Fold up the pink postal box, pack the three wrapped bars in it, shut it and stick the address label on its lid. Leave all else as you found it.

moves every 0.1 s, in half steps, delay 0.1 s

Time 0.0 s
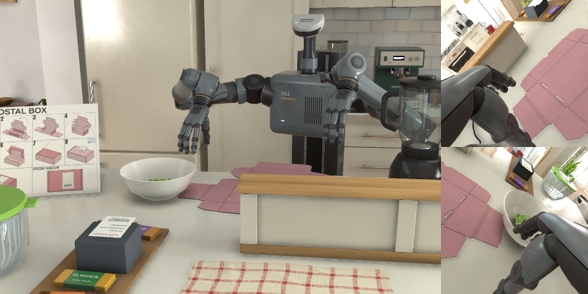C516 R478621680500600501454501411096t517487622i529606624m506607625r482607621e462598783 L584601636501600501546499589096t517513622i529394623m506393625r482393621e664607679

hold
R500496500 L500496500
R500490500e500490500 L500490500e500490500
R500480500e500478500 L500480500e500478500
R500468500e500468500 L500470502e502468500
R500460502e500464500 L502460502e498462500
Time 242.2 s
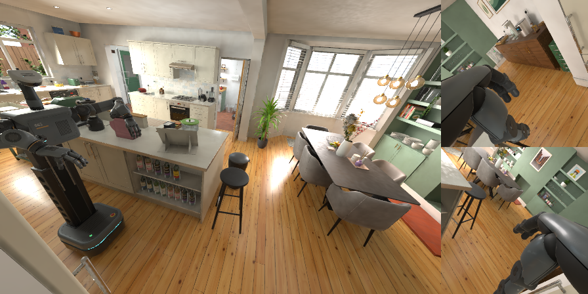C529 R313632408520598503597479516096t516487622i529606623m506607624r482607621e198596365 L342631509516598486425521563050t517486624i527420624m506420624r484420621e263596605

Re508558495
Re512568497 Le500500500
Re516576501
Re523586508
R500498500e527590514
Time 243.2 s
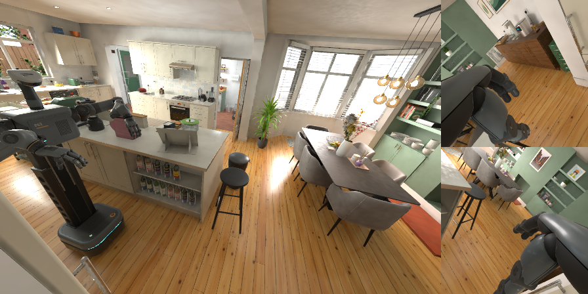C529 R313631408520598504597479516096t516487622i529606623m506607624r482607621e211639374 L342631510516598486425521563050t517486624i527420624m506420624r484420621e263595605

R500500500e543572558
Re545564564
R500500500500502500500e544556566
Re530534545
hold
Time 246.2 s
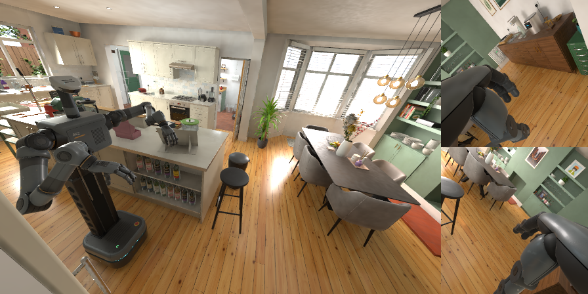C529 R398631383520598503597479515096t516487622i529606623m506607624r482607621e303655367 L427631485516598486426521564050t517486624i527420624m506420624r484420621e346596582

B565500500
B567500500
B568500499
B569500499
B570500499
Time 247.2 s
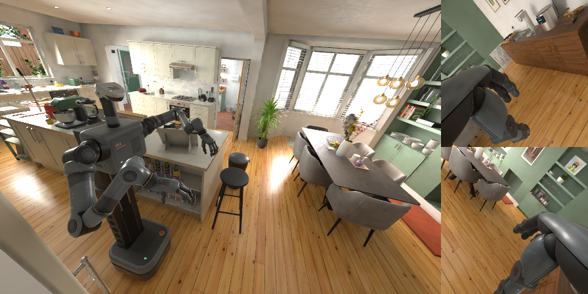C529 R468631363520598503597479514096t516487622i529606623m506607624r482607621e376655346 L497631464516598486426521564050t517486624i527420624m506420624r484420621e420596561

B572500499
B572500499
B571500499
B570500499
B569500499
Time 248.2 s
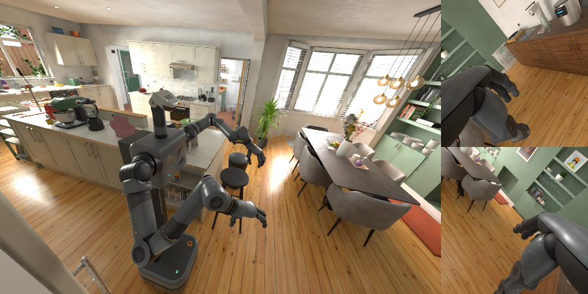C529 R542632341520598503597479514096t516487622i529606623m506607624r482607621e450655324 L572632442516598486426521564050t517486624i527420624m506420624r484420621e495596539

B561500499
B559500499
B558500499
B556500500
B553500500
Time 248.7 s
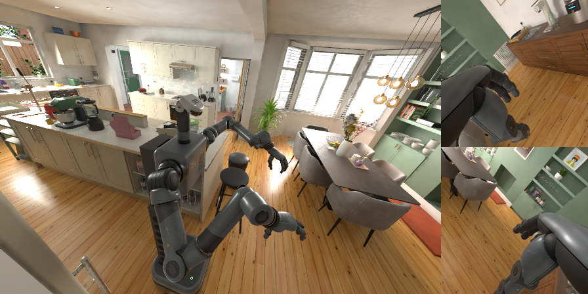C529 R573631331520598503597479514096t516487622i529606623m506607624r482607621e481655315 L603631432516598486427521565050t517486624i527420624m506420624r484420621e526596530

B550500500
B548500499
R496498502 B545500499
B542500500
B540500500
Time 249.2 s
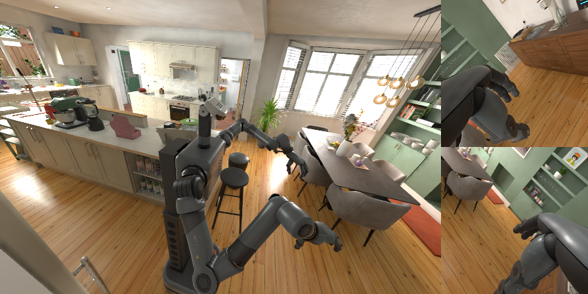C529 R598632324520598503597479513096t516487622i529606623m506607624r482607621e506655307 L628632425516598486427521565050t517486624i527420624m506420624r484420621e551596522

B537500500
B534500500
B530500500
B527500499
B524500499
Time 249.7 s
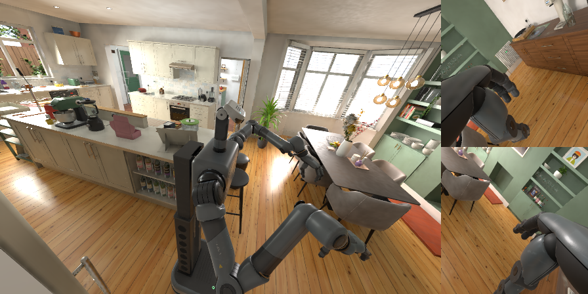C529 R615632319520598503597479513096t516487622i529606623m506607624r482607621e523655302 L645632420516598486427521565050t517486624i527420624m506420624r484420621e569596517

B521500500
B517500500
B513500500
B510500500
B507500500
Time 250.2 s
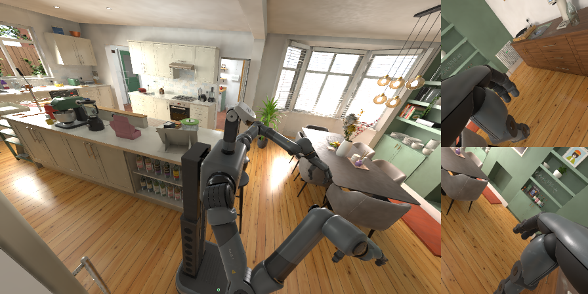C529 R624632316520598503597479513096t516487622i529606623m506607624r482607621e531655300 L654632417516598486427521565050t517486624i527420624m506420624r484420621e577596514

hold
B502500501
B504500504
B508500508
B513500512
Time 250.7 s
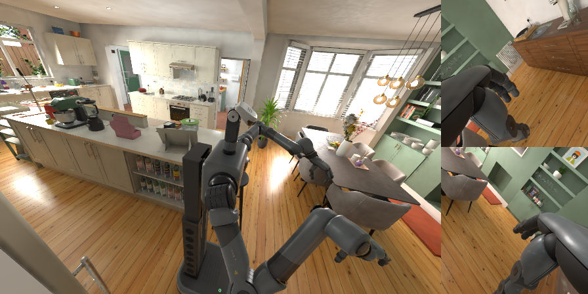C529 R626631317521598503597479514096t516487622i529606623m506607624r482607621e535655299 L655631418516598486426521564050t517486624i527420624m506420624r484420621e579596514

B518500515
B522500518
B525501521
R502500502 B529501525
L500500502 B533501527
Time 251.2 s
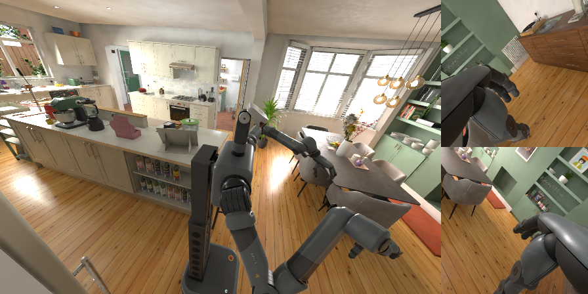C529 R645631323520598505595479522096t516487622i529606623m506607624r482607621e555655299 L667631426517598488422521558050t517486624i527420624m506420624r484420621e583596516

B536501529
B540501532
B543502536
B547502539
B550502540
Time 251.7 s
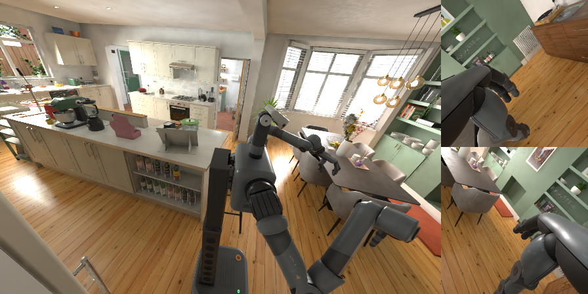C529 R681631339519598508591479535096t516487622i529606623m506607624r482607621e591655301 L687631444519598490414521546050t517486624i527420624m506420624r484420621e590595521

L500500504 B552502541
B555502545
B558503548
R502500502 B560503549
B562503551
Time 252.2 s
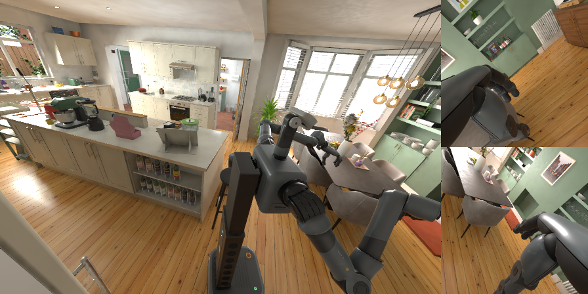C529 R717631363518598511584479550096t516487622i529606623m506607624r482607621e639655312 L706631467520598493407521532050t517486624i527420624m506420624r484420621e598595528

B564503551
B566504554
B567504555
B568504555
B569504555
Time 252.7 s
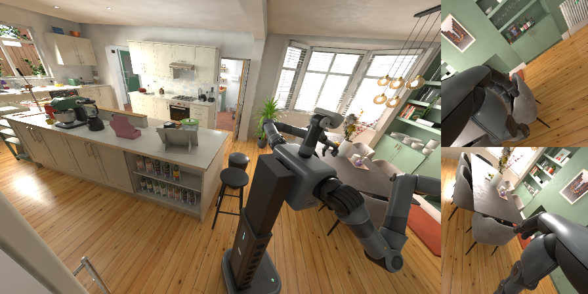C529 R758632402515598514572479566096t516487622i529606623m506607624r482607621e692655336 L725631502521598498403521511050t517486624i527420624m506420624r484420621e606595538

B570504556
B571504557
B571504557
B571504558
B570504557
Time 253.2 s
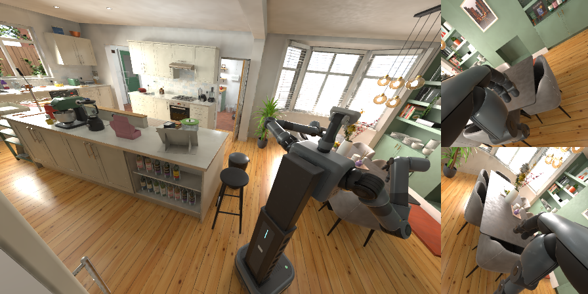C529 R791632452511598517555479581096t516487622i529606623m506607624r482607621e741655373 L737631542521598502403521489050t517486624i527420624m506420624r484420621e613595551

B570504557
B569504556
B568504555
L498500502 B567504554
B566504553
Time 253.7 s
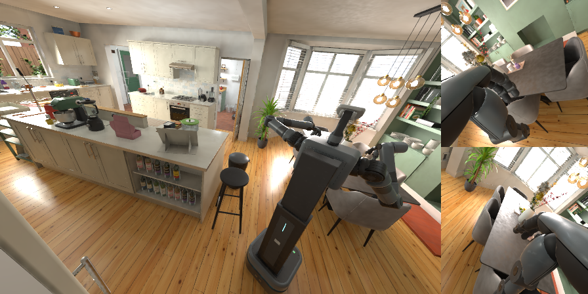C529 R812632507507598519536479591096t516487622i529606623m506607624r482607621e781655419 L739631583520598507407521468050t517486624i527420624m506420624r484420621e616595565

B564504551
B562504549
B559503547
B557503544
L498498498 B555503542
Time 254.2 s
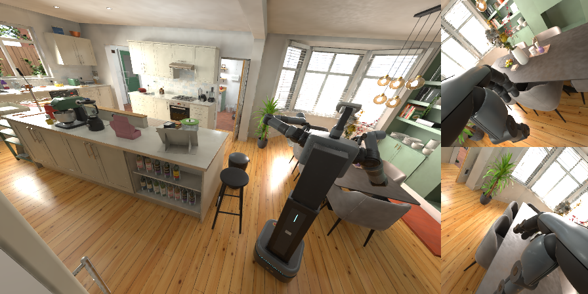C529 R820632559503598520518479596096t516487622i529606623m506607624r482607621e806655466 L733632619518598511415521451050t517486624i527420624m506420624r484420621e617595577

B552503541
B549502537
B546502534
B543502531
B539502529
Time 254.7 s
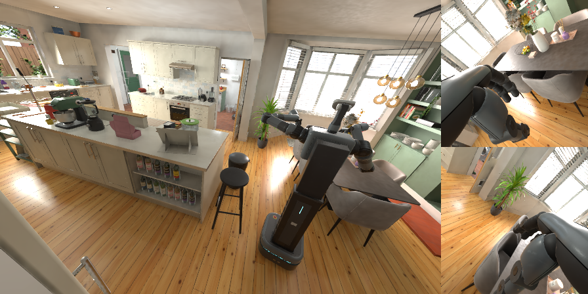C529 R818632601500598521502479598096t516487622i529606623m506607624r482607621e819655507 L723632647516598513424521438050t517486624i527420624m506420624r484420621e615595586

B536501525
B532501521
R500498496 B528501519
B525501516
R501498494 L502498496 B521500512
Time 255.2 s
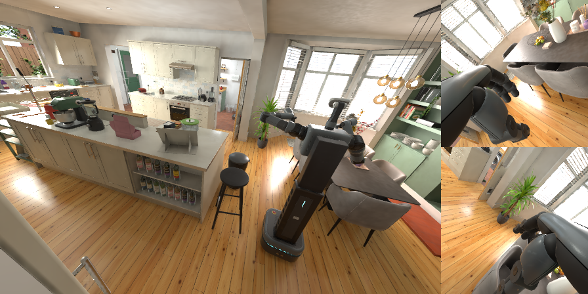C529 R814631629498598521492479598096t516487622i529606623m506607624r482607621e825655534 L714631664515598515431521430050t517486624i527420624m506420624r484420621e613595592

R500500496 B517500509
B512500508
B508500507
B504500504
hold
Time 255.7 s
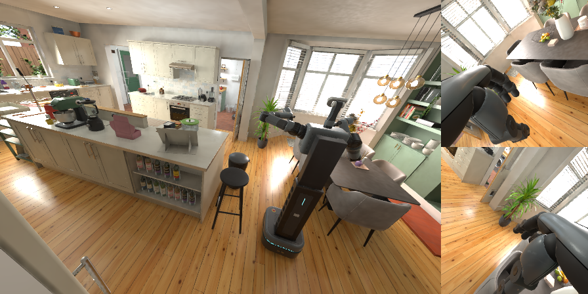C529 R813632635498598520490479597096t516487622i529606623m506607624r482607621e826655542 L714632669514598515433521429050t517486624i527420624m506420624r484420621e613596596

hold
hold
L500500500
hold
hold
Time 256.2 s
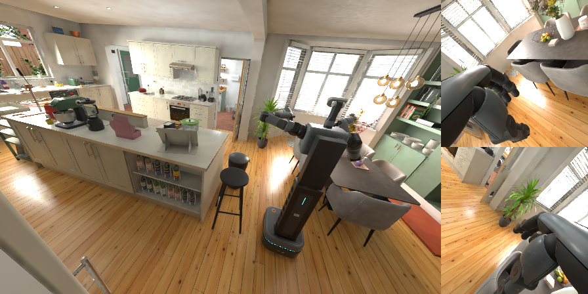C529 R813632635498598521490479597096t516487622i529606623m506607624r482607621e826655542 L713631669514598515433521429050t517486624i527420624m506420624r484420621e613596596

hold
hold
hold
hold
B501500500
B505500500
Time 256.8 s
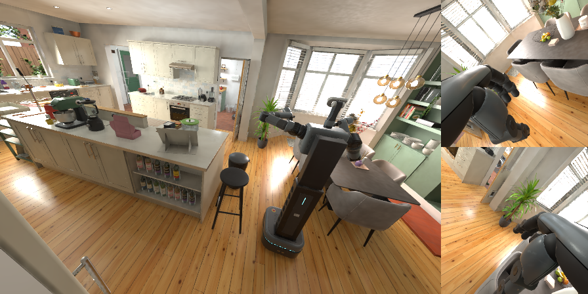C529 R813632635498598521490479597096t516487622i529606623m506607624r482607621e826655543 L713631668514598515433521429050t517486624i527420624m506420624r484420621e613596596

B511500501
B517500501
B523500500
B528500499
B533500500
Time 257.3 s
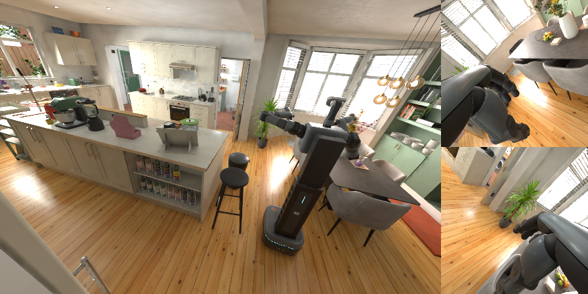C529 R814631644497598521489479597096t516487622i529606623m506607624r482607621e829655554 L714631676514598516434521428050t517486624i527420624m506420624r484420621e615596604

B538500501
B543500502
B547500503
B552500504
B556500505
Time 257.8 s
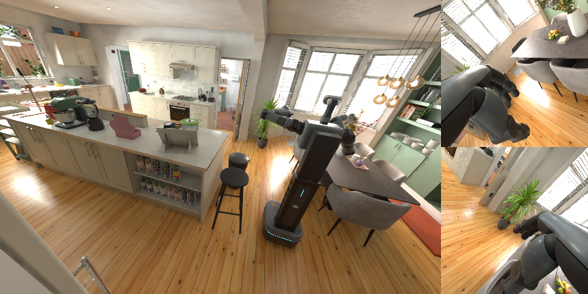C529 R820631667497598521488479597096t516487622i529606623m506607624r482607621e836655578 L719631698514598516435521427050t517486624i527420624m506420624r484420621e622596626

B559500505
B561500506
B564500506
B566500507
B567500507
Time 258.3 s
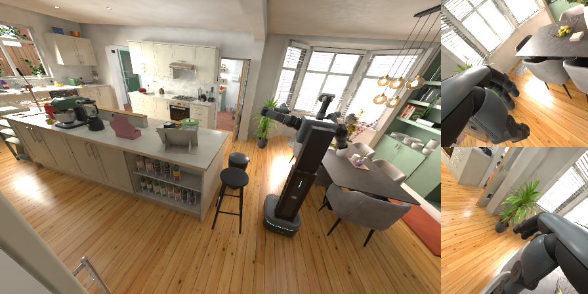C529 R827631701497598521486479597096t516487622i529606623m506607624r482607621e845655614 L726631731514598516436521426050t517486624i527420624m506420624r484420621e630596657

B568500508
B569500508
B570500508
B569500507
B568500507
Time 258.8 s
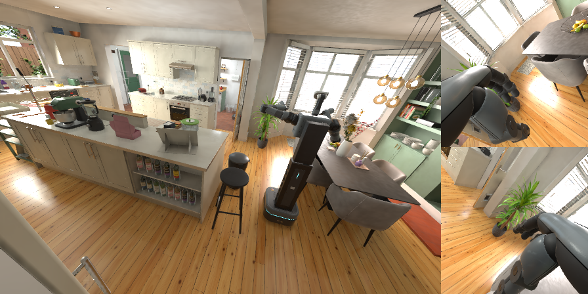C529 R834632741496598520483479596096t516487622i529606623m506607624r482607621e854655653 L732631767513598516438521424050t517486624i527420624m506420624r484420621e638596691

B567500507
B566500508
B563500507
B560501507
B557500506
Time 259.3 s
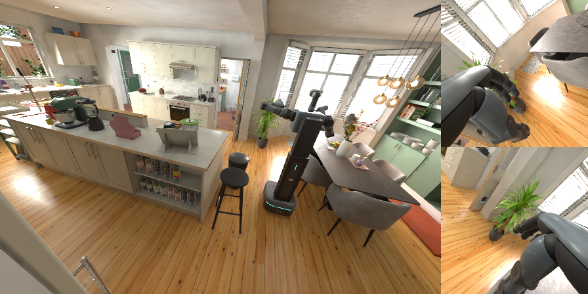C529 R839632778496598520481479596096t516487622i529606623m506607624r482607621e862655691 L737632802513598517440521423050t517486624i527420624m506420624r484420621e645596723

B553500505
B549500504
B546500505
B541500504
B536500504
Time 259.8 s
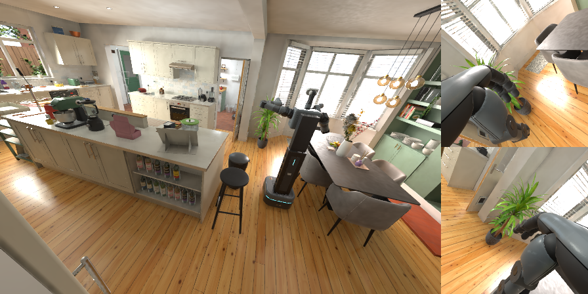C529 R843632807495598520479479596096t516487622i529606623m506607624r482607621e867655719 L740631829513598517441521422050t517486624i527420624m506420624r484420621e649596747

B531500504
B526500503
B520500502
B514500502
B508500501
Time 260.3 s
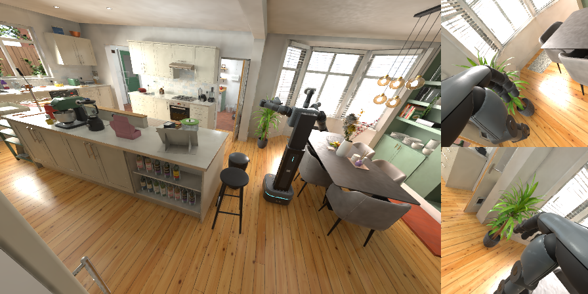C529 R845632823495598520478479595096t516487622i529606623m506607624r482607621e869655733 L741632844512598517442521421050t517486624i527420624m506420624r484420621e651596759

hold
B503500502
B507500506
B511500510
B516500515
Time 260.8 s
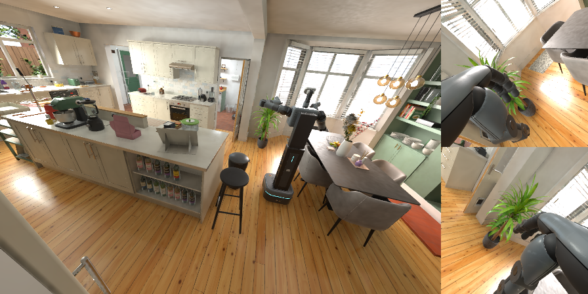C529 R844631825495598521477479595096t516487622i529606623m506607624r482607621e869655738 L740631845512598518443521421050t517486624i527420624m506420624r484420621e651596760

B520501518
B525501522
R498500502 B529501525
L498500500 B533501527
B536501531
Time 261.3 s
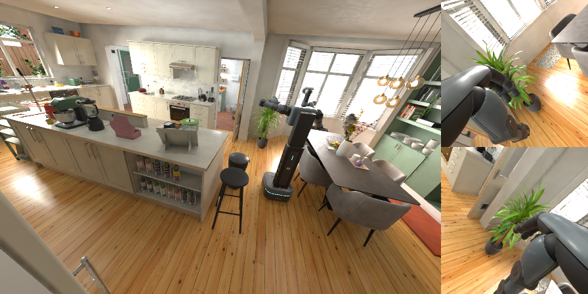C529 R835631845493598520469479593096t516487622i529606623m506607624r482607621e867655761 L730631856511598518450521416050t517486624i527420624m506420624r484420621e648596764

B540502535
B544502539
R496500502 B548502541
R496500502 L496502502 B551502543
B553503547
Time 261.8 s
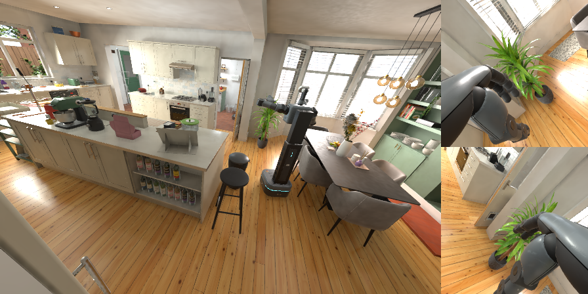C529 R815631877490598519456479587096t516487622i529606623m506607624r482607621e859655801 L710631873508598520463521410050t517486624i527420624m506420624r484420621e642595770

B556503549
B559503550
B562503552
B563504555
B565504557
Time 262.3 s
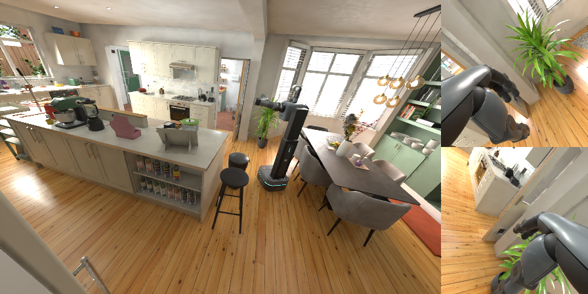C529 R777632920486598516438479575096t516487622i529606623m506607624r482607621e839655850 L675631892503598521484521404050t517486624i527420624m506420624r484420621e633595776

R496500500 B567504557
B568504557
B569504559
B570504560
L498500498 B570504561
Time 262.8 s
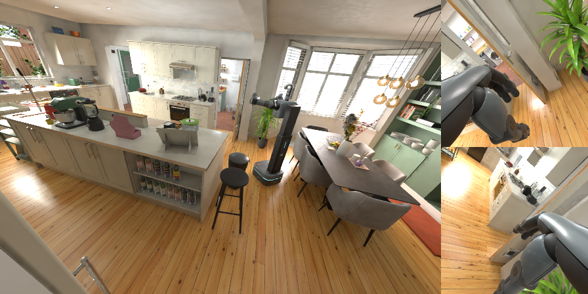C529 R733632951483598513423479561096t516487622i529606623m506607624r482607621e804655901 L640631903499598521504521402050t517486624i527420624m506420624r484420621e621595781

B570505562
B570505561
B570505559
B569504557
B568504558
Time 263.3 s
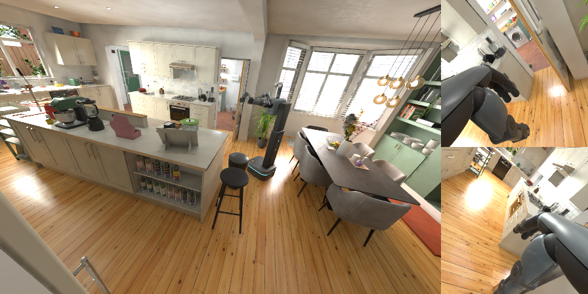C529 R676632975481598508411479541096t516487622i529606623m506607624r482607621e757655943 L596632906494598520527521406050t517486624i527420624m506420624r484420621e608595783

B566504557
B565504556
B563504553
B561504551
L500498498 B559503549
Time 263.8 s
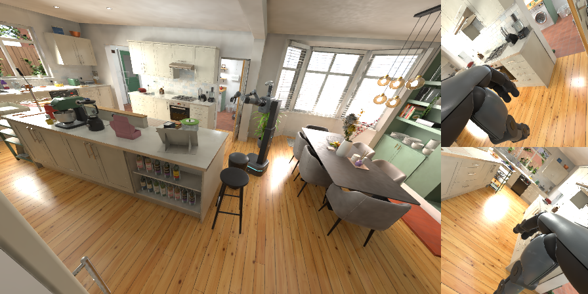C529 R613632984480598503404479518096t516487622i529606623m506607624r482607621e706655971 L553632898489598518549521416050t517486624i527420624m506420624r484420621e596595781

B556503545
B553503543
B550503541
B547502537
B544502533
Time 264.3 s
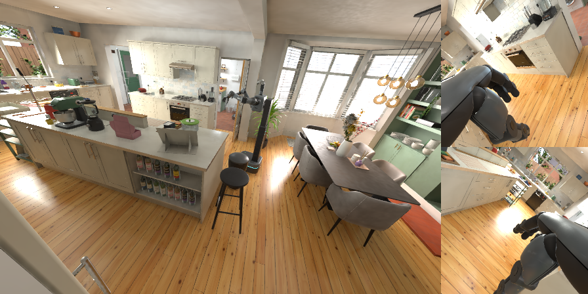C529 R567632981479598500402479500096t516487622i529606623m506607624r482607621e661655985 L524631886486598516564521426050t517486624i527420624m506420624r484420621e586595779

B540501531
B536501528
R504498500 L504498500 B533501524
B529501521
B524500517
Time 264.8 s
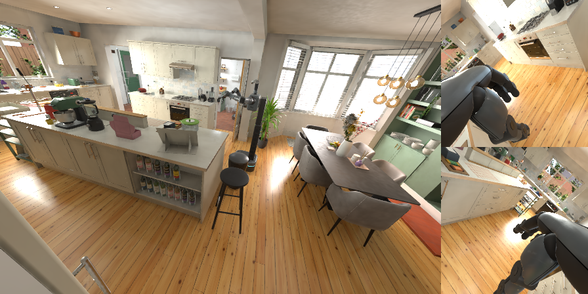C529 R539632976480598497403479489096t516487622i529606623m506607624r482607621e629655990 L506631876485598514572521433050t517486624i527420624m506420624r484420621e580595776

R504498500 L502500500 B520500513
L504498502 B516500511
B511500509
R504500500 B506500506
B503500504
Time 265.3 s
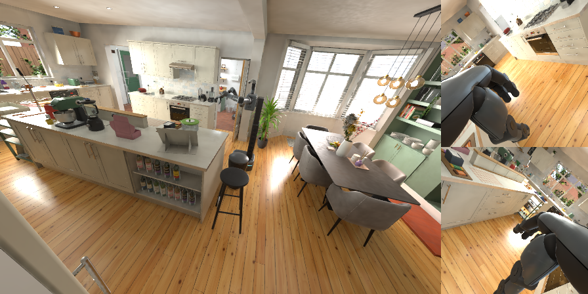C529 R526632973480598496403479485096t516487622i529606623m506607624r482607621e618655991 L498632872484598514574521437050t517486624i527420624m506420624r484420621e576596776

B503500503
B507500502
B512500502
B517500500
B522500498
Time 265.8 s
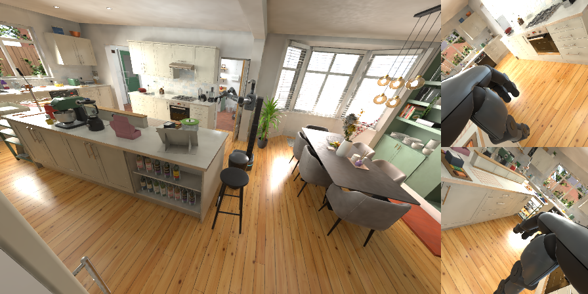C529 R523631973479598496404479484096t516487622i529606623m506607624r482607621e612655992 L495631871483598513575521437050t517486624i527420624m506420624r484420621e572596776

B528500497
B532500497
B536500497
B541500497
B545499497
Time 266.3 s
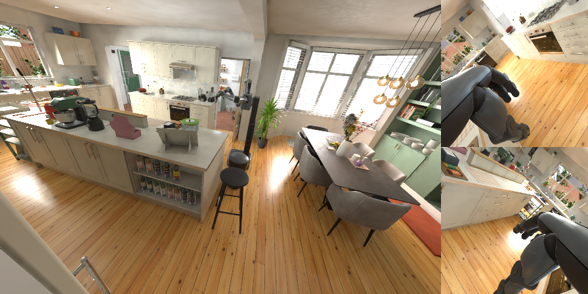C529 R505631977479598496404479484096t516487622i529606623m506607624r482607621e594655997 L478631875483598513575521438050t517486624i527420624m506420624r484420621e555596781

B548499497
B552499498
B556499500
B559499501
B561500501
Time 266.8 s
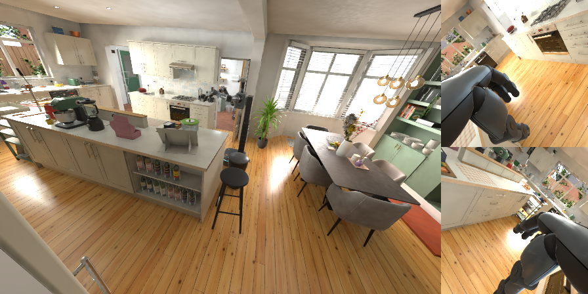C529 R478631985479598496403479484096t516487622i529606623m506607624r482607621e566655999 L451631883484598513575521437050t517486624i527420624m506420624r484420621e526596789

B563500502
B565500501
B567500500
B569500501
B569500501
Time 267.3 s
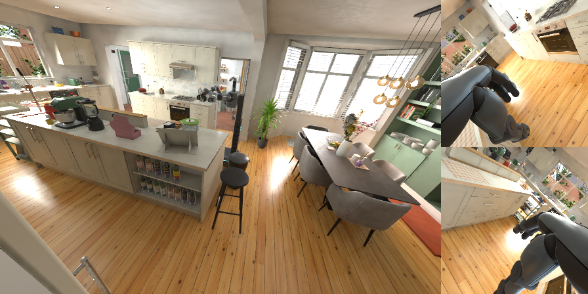C529 R443632994479598496404479484096t516487622i529606623m506607624r482607621e531655999 L416631892484598513575521437050t517486624i527420624m506420624r484420621e491596798

B569500501
B570500501
B570500501
B569500501
B568500500
